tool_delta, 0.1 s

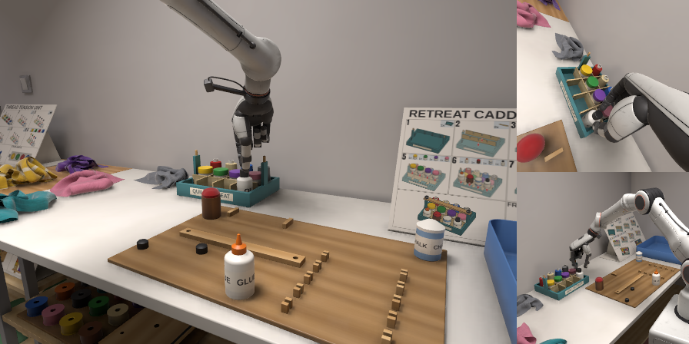R -40 180 871, 0 100 0, -17 0 99, 18, tips 21 39 176, 22 94 178, 9 63 93, -14 58 83, -31 58 75. Base. Camera 298, 0 23 97, 100 1 0

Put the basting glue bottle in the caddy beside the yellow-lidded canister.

R506458485500500500501t500500500i500500500m499499509r500499505l501497505 B500500500
